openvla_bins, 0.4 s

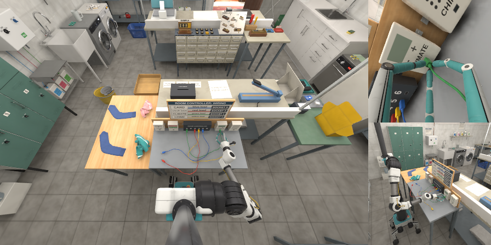R 363 105 1219, 0 -59 80, 0 80 59, 18, tips 0 -16 198, 13 7 199, -13 8 198. Base. Head 0 60. Camera 2020, 0 -50 -87

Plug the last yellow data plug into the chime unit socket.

128 131 103 126 136 145 45 128 127 128 129 128 128 128 129 128 128 128 128 128 128
